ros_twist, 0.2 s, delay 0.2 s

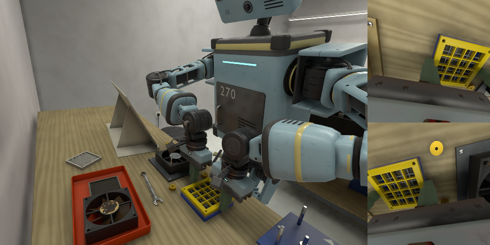R 317 95 37, -2 5 -100, 12 -99 -6, 0. L 300 233 37, 1 -7 -100, 13 -99 7, 0. Base. Camera 626 533 432, -47 -82 -34, -88 47 8

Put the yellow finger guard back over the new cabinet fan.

right_twist: {linear: {x: 0.000, y: 0.003, z: 0.006}, angular: {x: 0.00, y: 0.00, z: 0.00}}
right_gripper: {position: 0.000}
left_twist: {linear: {x: 0.000, y: -0.002, z: 0.006}, angular: {x: 0.00, y: 0.00, z: 0.00}}
left_gripper: {position: 0.000}
cmd_vel: {linear: {x: 0.000, y: 0.000}, angular: {z: 0.00}}
